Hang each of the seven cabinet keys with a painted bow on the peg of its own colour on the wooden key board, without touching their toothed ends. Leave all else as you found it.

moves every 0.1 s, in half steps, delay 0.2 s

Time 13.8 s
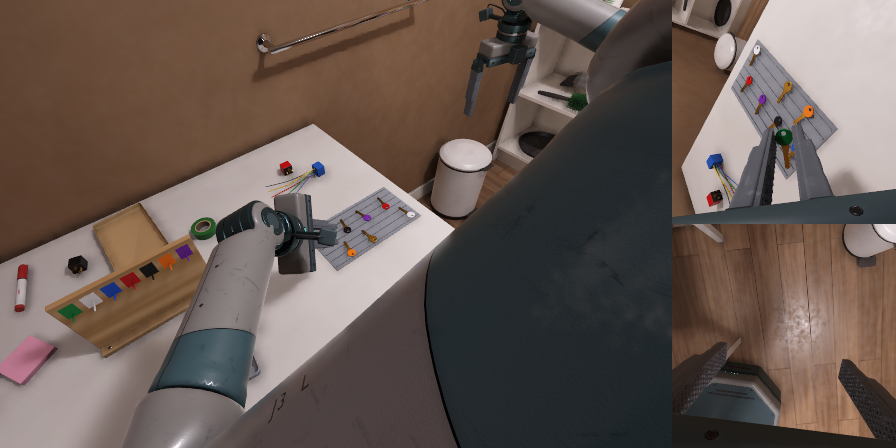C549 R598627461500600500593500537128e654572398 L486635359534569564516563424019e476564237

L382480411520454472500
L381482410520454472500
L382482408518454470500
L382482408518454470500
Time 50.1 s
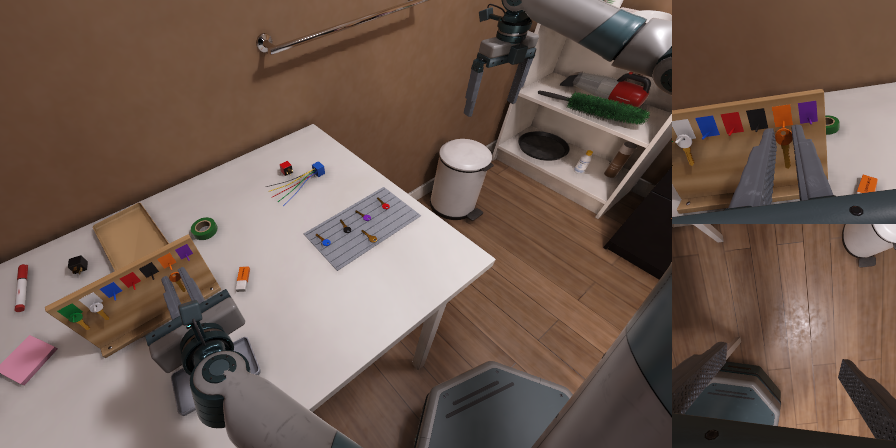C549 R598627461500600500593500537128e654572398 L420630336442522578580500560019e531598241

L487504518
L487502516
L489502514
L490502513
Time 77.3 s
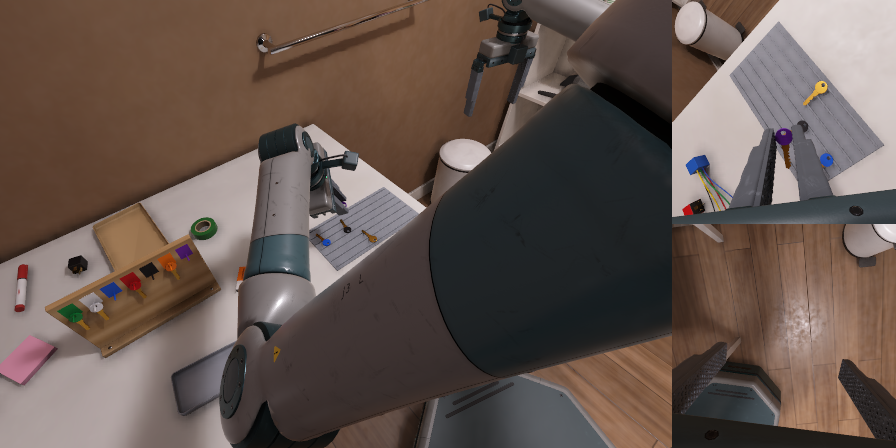C549 R598627461500600500593500537128e654572398 L494638384528584546523541412019e487584270

L438480444520456480500
L433482442520456480500
L432482441520456480500
L431482439520456480500
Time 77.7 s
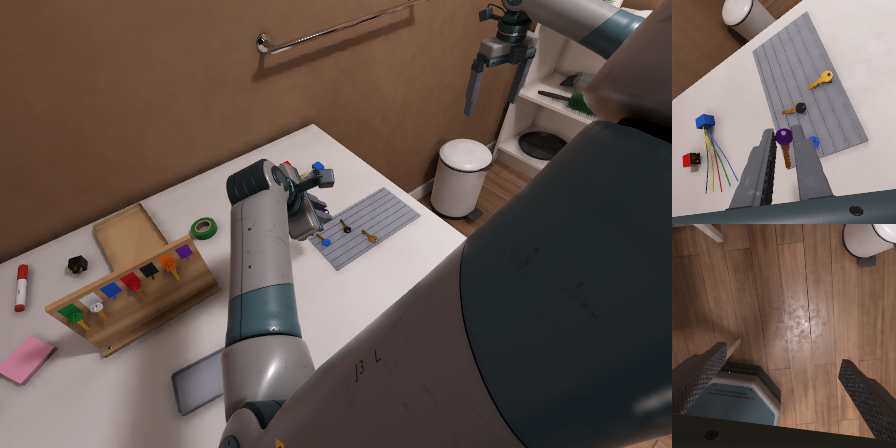C549 R598627461500600500593500537128e654572398 L485635376526576559545545423019e490583254

L432482438520456480500
L431484436521456482500
L431484436521456482500
L429486438521456482500
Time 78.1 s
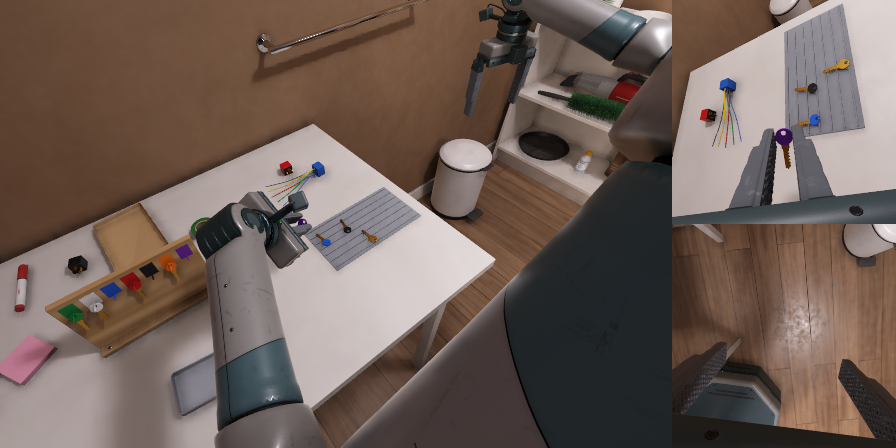C549 R598627461500600500593500537128e654572398 L473632366517565574569545444019e496583240

L429486438521456482500
L431488439523456483500
L432488441523454483500
L436490442523454483500
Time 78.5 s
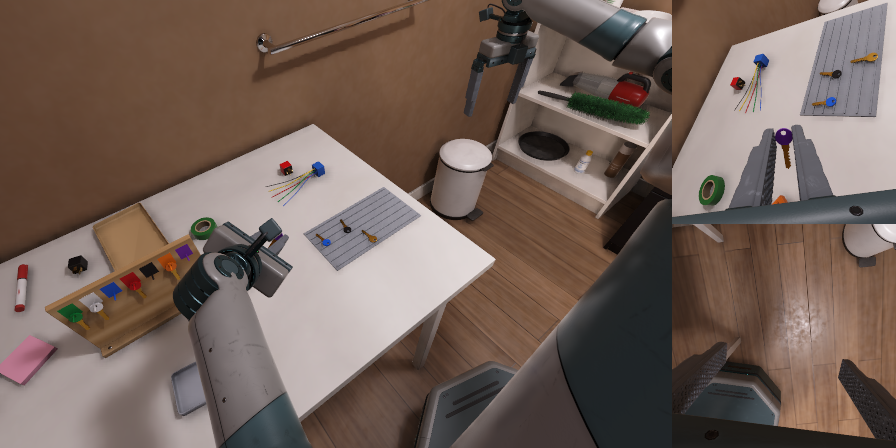C549 R598627461500600500593500537128e654572398 L462631357507557582583543464019e505584231

L439490445523456483500
L442492448523456483500
L442492451523456483500
L445492456524456482500
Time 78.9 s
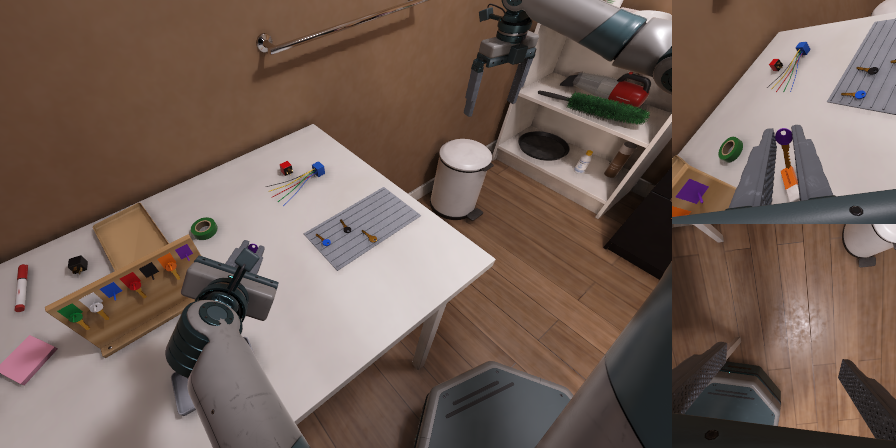C549 R598627461500600500593500537128e654572398 L452630349491546588592537490019e516587227

L448492459525456483500
L452494463525456483500
L455496466524456484500
L458496472524456484500
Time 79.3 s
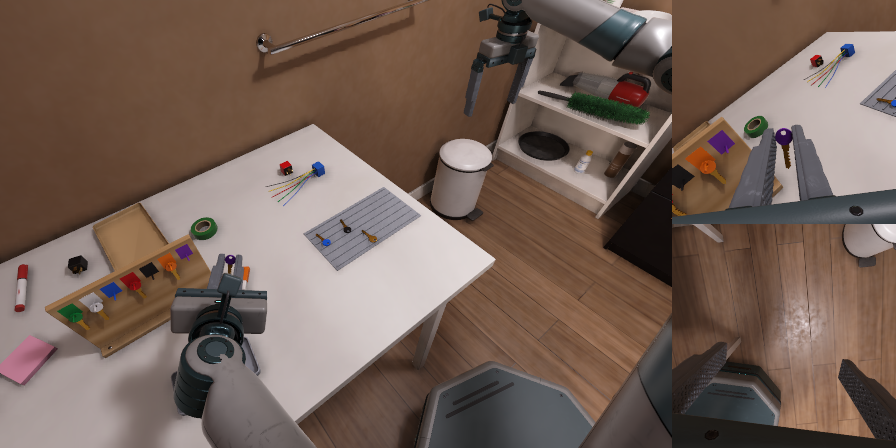C549 R598627461500600500593500537128e654572398 L443629343474536589595527517019e526591228

L462496476525458483500
L463498480525458483500
L462500484525458483500
L462502493523462486500
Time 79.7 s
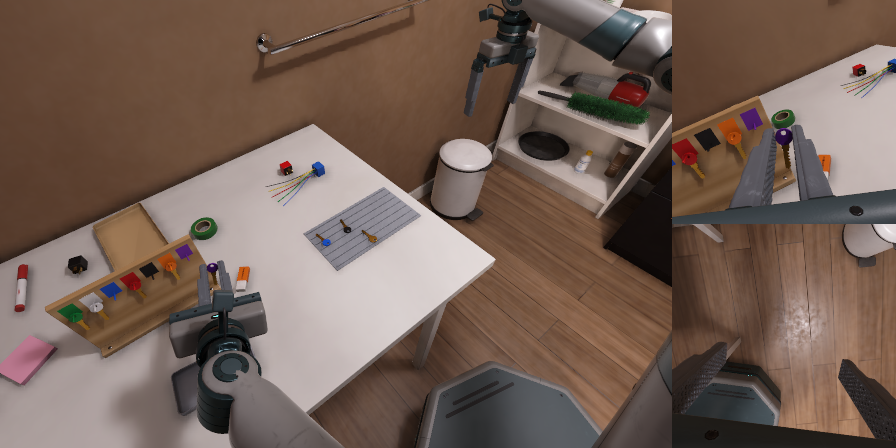C549 R598627461500600500593500537128e654572398 L436629339455527585589512544019e535595233

L462502501520466489500
L465506513514478491500
L470506521
L480506517503494497500
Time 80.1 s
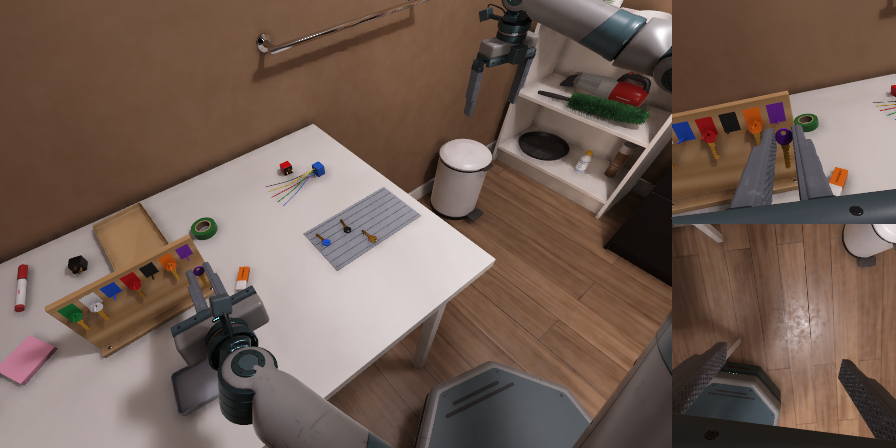C549 R598627461500600500593500537128e654572398 L430629339443522579581501559019e540599241

hold
hold
hold
hold
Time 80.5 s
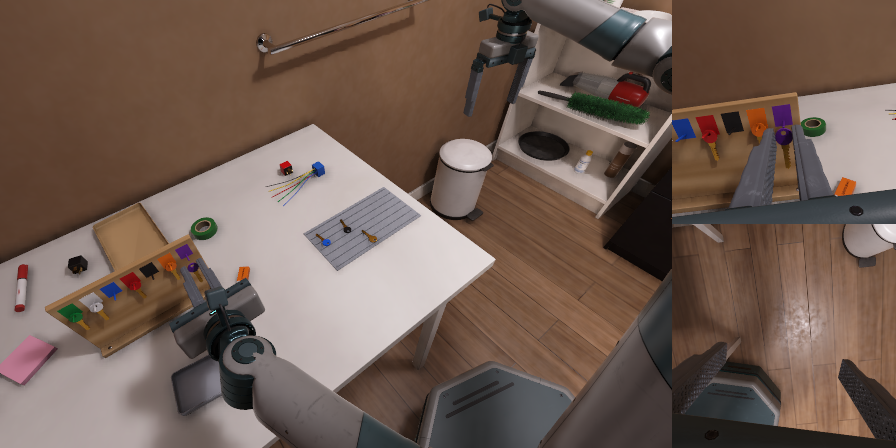C549 R598627461500600500593500537128e654572398 L427630341441522578580500560019e538600244

hold
L497498506
L493500510501502501500
L492500514
L490502516
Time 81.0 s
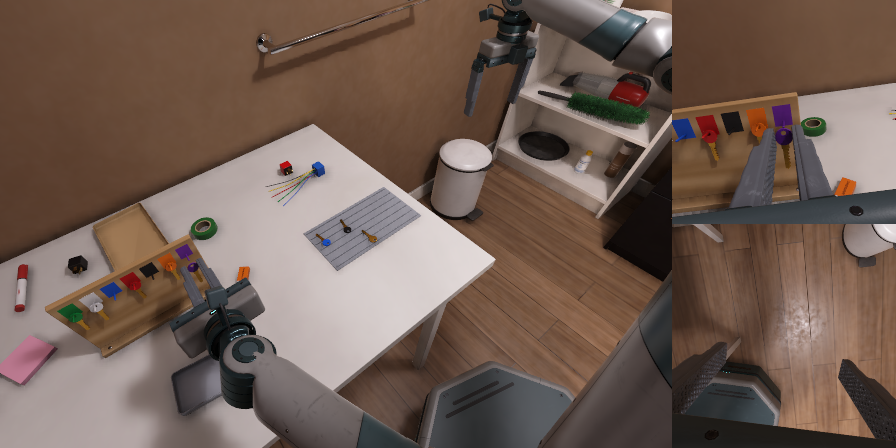C549 R598627461500600500593500537128e654572398 L427630342441522578580500560019e538600245

L490502516
L490504513
L490502513
L489502514
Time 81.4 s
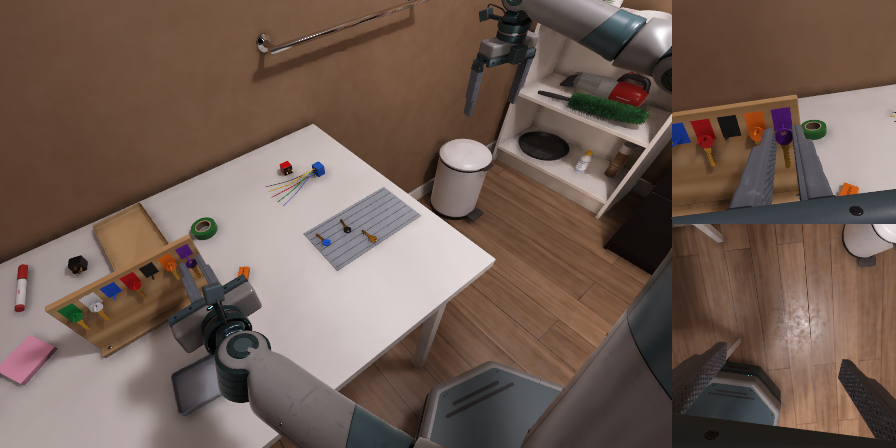C549 R598627461500600500593500537128e654572398 L425631345442521579580500559019e536601248

L489502514
L490504513
L493502510
L496502507
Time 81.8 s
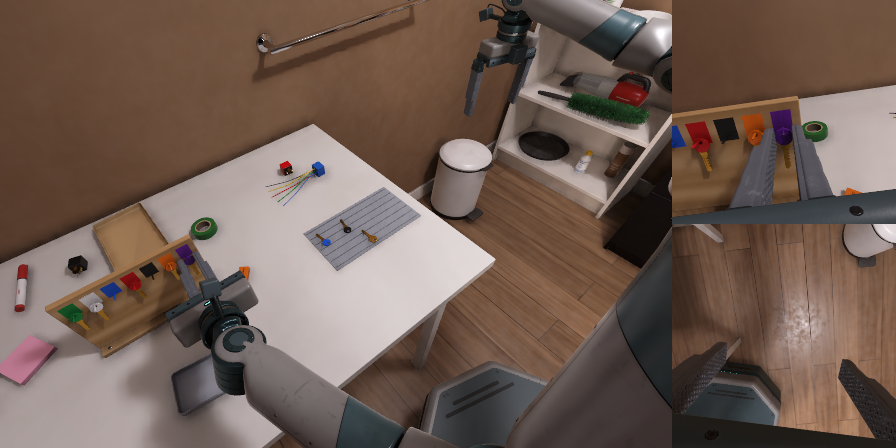C549 R598627461500600500593500537128e654572398 L423632347442521579580500559019e534601250

L499500504
hold
hold
hold
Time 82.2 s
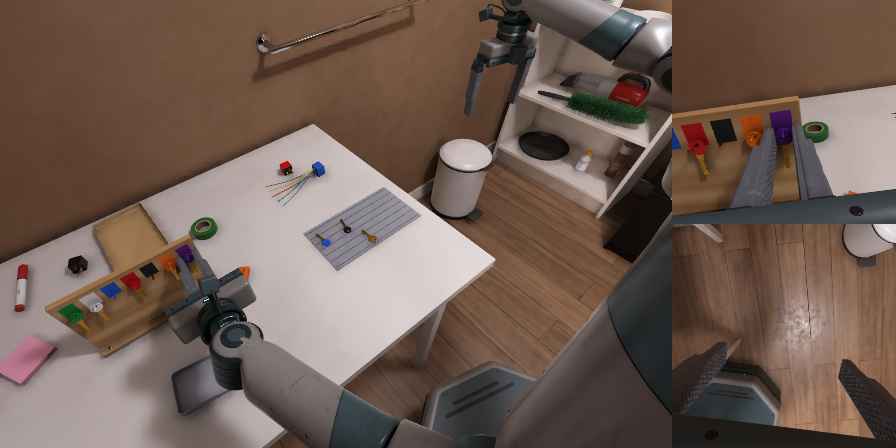C549 R598627461500600500593500537128e654572398 L423632348442521579580500559019e533601251

L501498499500500500510
L501498499499500501504
hold
hold
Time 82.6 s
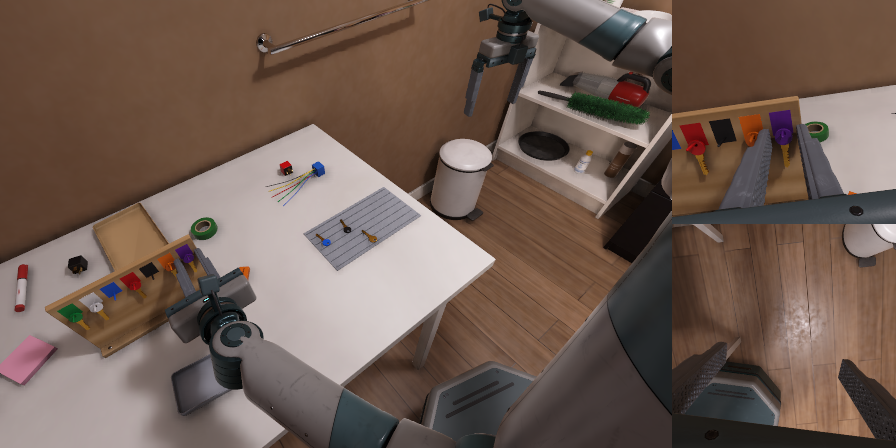C549 R598627461500600500593500537128e654572398 L422632348442522578580500559022e533601251

L501498499500500500500
hold
hold
hold
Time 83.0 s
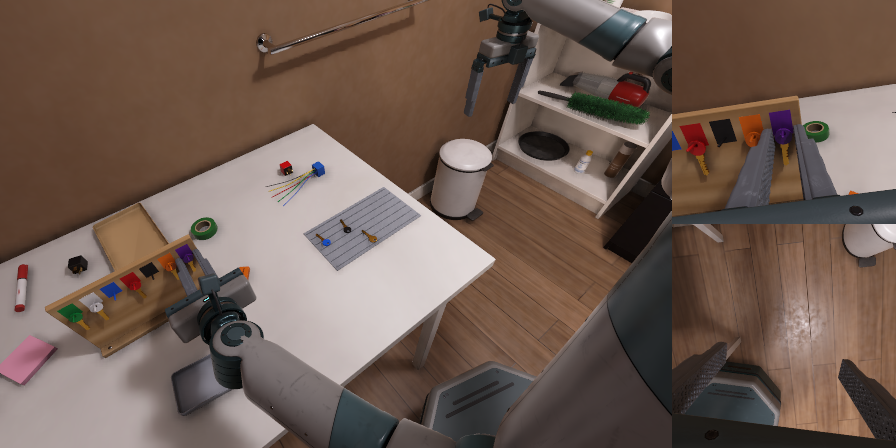C549 R598627461500600500593500537128e654572398 L422632348442522578580500559023e533601251

L507494490
L516492482
L531486463500502500500
L544482453497506503506
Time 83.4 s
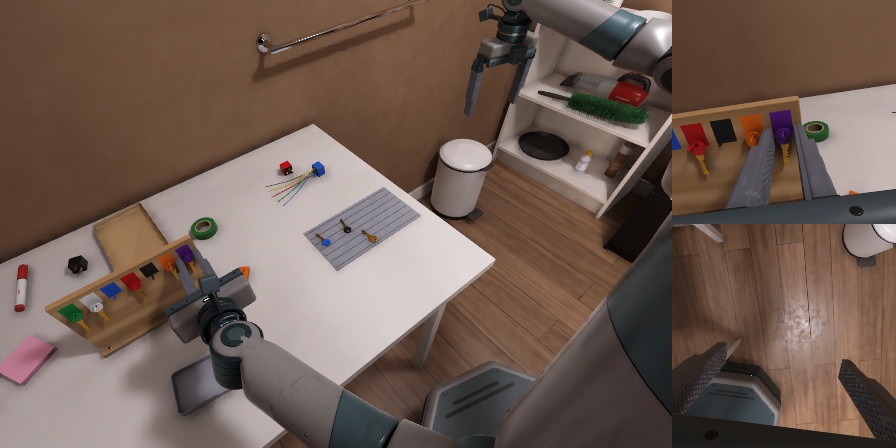C549 R598627461500600500593500537128e654572398 L423632347442522578580500560023e533601250

L551484457493516510500
L551486472489528520500
L547490490486538525500
L542492500483544528500
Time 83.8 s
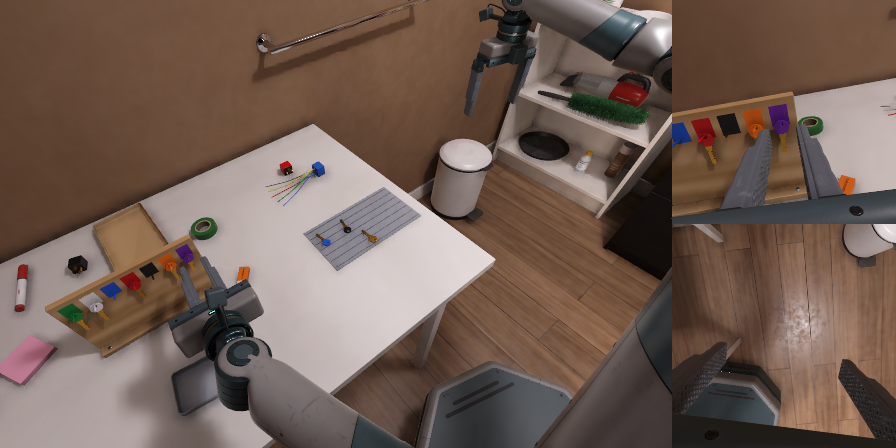C549 R598627461500600500593500537128e654572398 L431630341448522583585508552029e537599242

L540494508482546530500
L541496513482546530500
L542498517482546530500
L545500520482546530500
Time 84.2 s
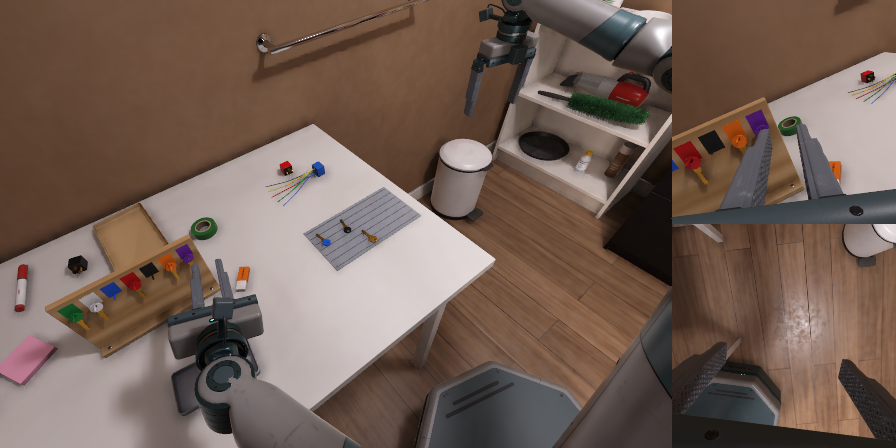C549 R598627461500600500593500537128e654572398 L437629342466524591592526528029e533597238

L547502524482546530500
L548504528482546530500
L550504532482546530500
L551504534480546528500
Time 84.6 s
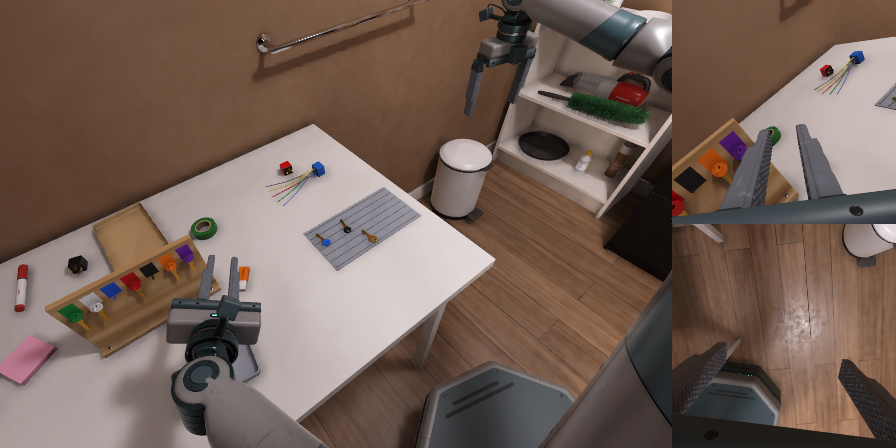C549 R598627461500600500593500537128e654572398 L444630346485529595590543502029e525595236

L555504538479546530500
L557504540480546531500
L559506542480546531500
L561506544482546530500
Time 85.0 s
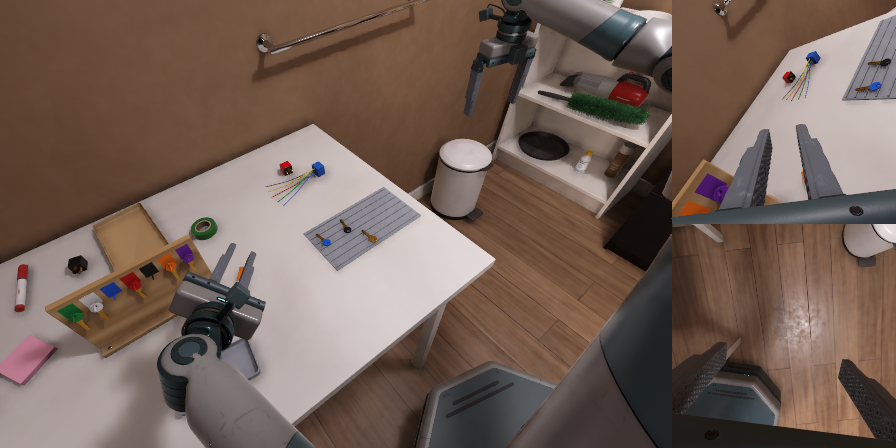C549 R598627461500600500593500537128e654572398 L451631351500536593581555478029e516592236

L561506547480546528500
L562508548480546528500
L564508549480546528500
L564508549482546530500
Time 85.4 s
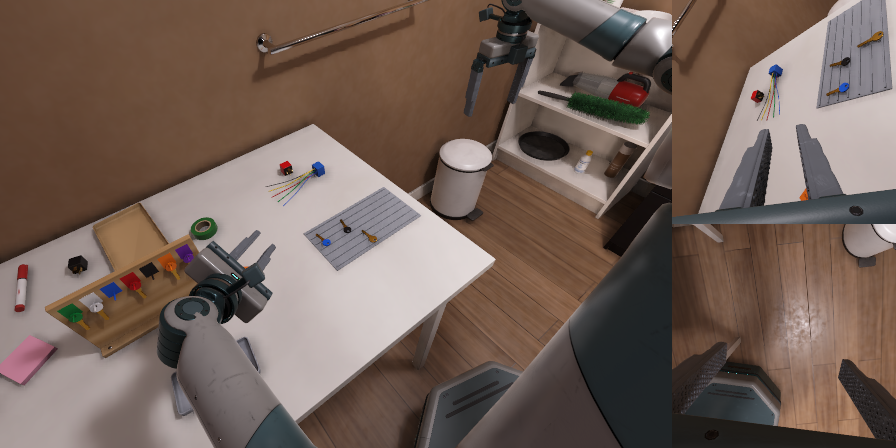C549 R598627461500600500593500537128e654572398 L461633359516547587563563454029e507589238

L564508549480546531500
L562508548480546531500
L562508548482544530500
L559508548482544530500
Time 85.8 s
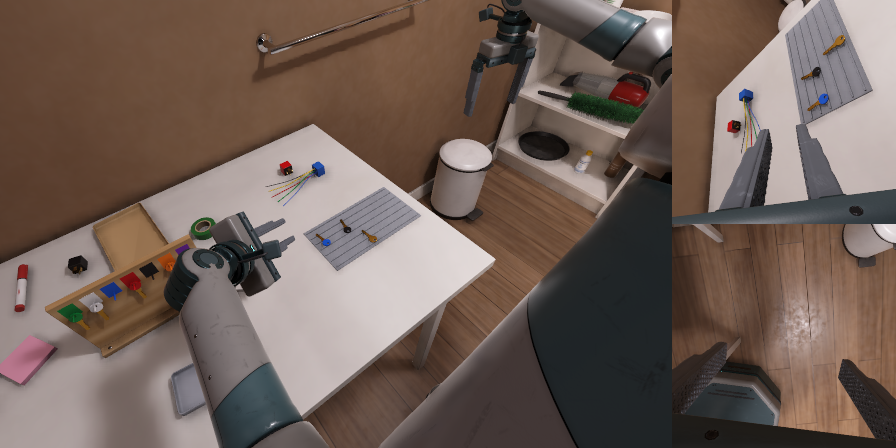C549 R598627461500600500593500537128e654572398 L471634367528559576538566435029e498586245

L558510547482544530500
L557510545480546531500
L555510544482546530500
L552508541482546530500
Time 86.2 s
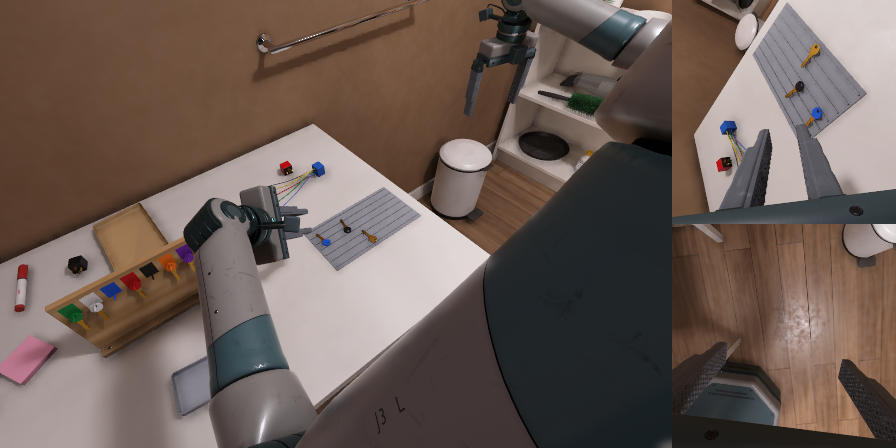C549 R598627461500600500593500537128e654572398 L480636375534571561509562422029e490584254

L550510538482546530500
L545510537480546531500
L541510532482544533500
L537510531483544531500
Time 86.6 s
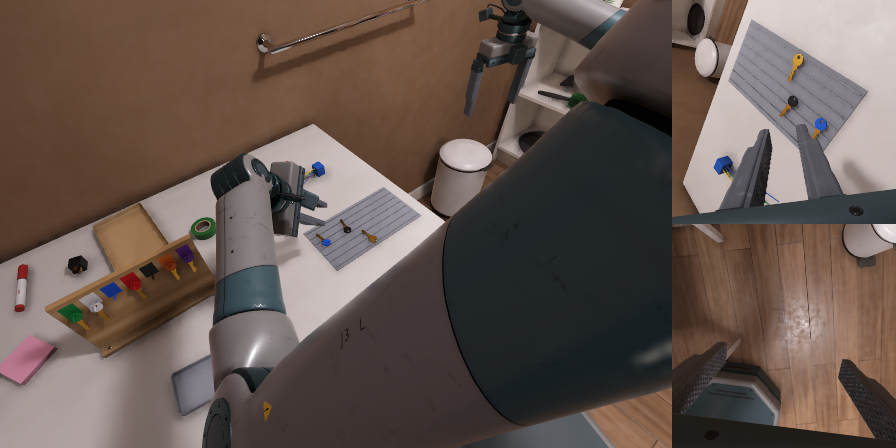C549 R598627461500600500593500537128e654572398 L488639381535582545479553418029e485582268

L535510527482544530500
L531510525482546530500
L528510523482546530500
L524512518482546530500
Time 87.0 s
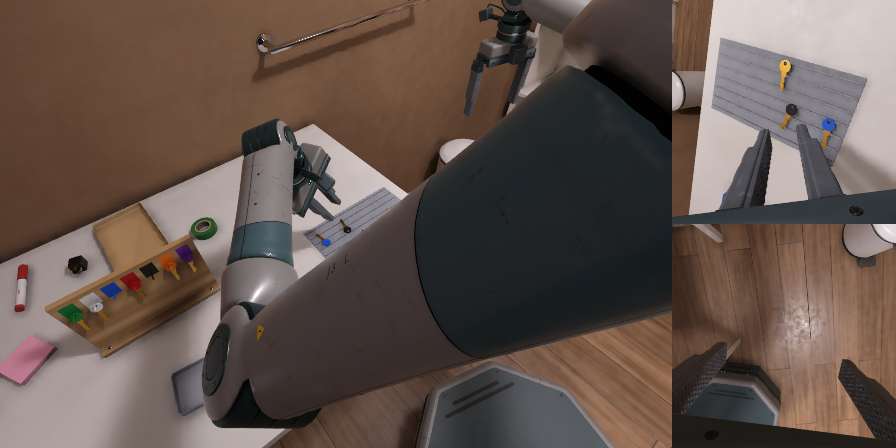C549 R598627461500600500593500537128e654572398 L494641386529591529451540422029e482580281

L521512516483544531500
L517512514482544533500
L514514511482544533500
L511516511482544530500
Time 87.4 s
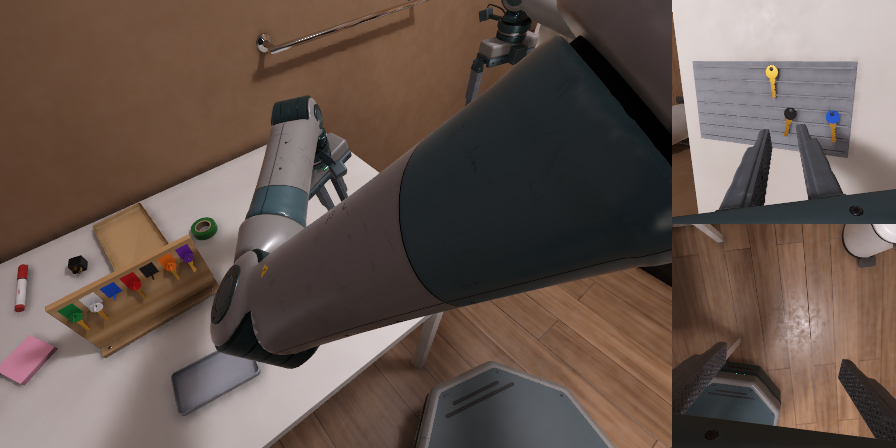C549 R598627461500600500593500537128e654572398 L497643389516598512426520436029e482578294

L510522510483542528500
L507528507484536524500
L507536504489526517500
L504538501
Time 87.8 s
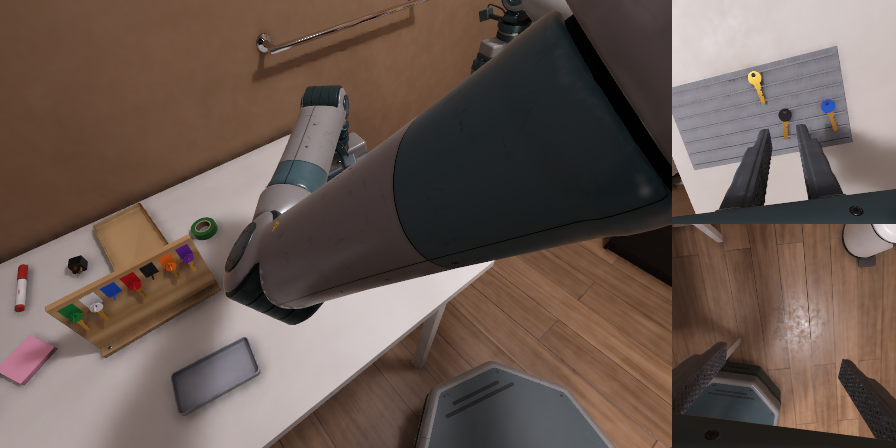C549 R598627461500600500593500537128e654572398 L499648391503600501411503454029e484577304

L503530500499506504500
hold
hold
hold
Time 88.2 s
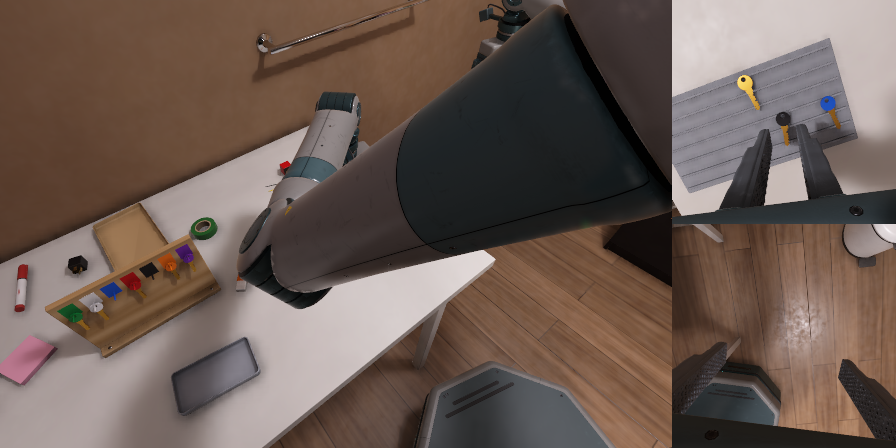C549 R598627461500600500593500537128e654572398 L499652391500600499409500458029e486578307

hold
hold
L503510494500496500500
L506522492500494500500
L506536489501494501500
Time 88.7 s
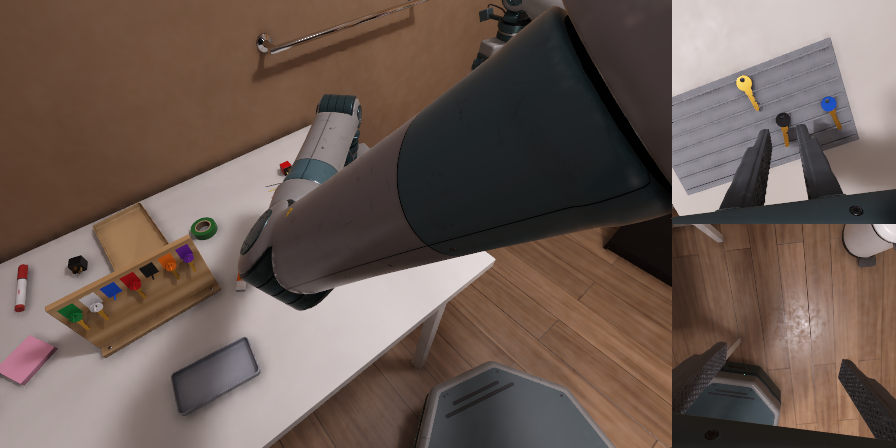C549 R598627461500600500593500537128e654572398 L499653391500600499410500457029e487578307

L506544489501496501500
L504544493
L504538496500498500500
L501526499
